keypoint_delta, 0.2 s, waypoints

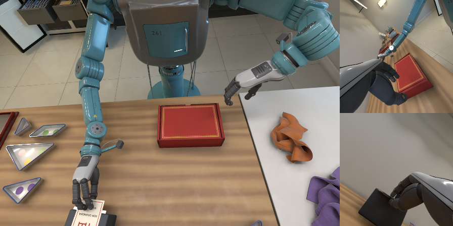R -272 554 48, 11 53 -84, -7 -84 -54, 4, tips 15 37 124, 21 55 126, 4 57 125. L 183 445 328, -8 100 -2, 97 8 21, 45, tips 15 -17 124, 21 -77 125, 4 -77 125. Base. Camera 633, -6 84 53, 100 7 0

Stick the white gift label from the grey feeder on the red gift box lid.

R500500500500496498500504503t500504500i500495500m500496500 L500500500504500501496500499t500500500i500500500m500501500 B500500500
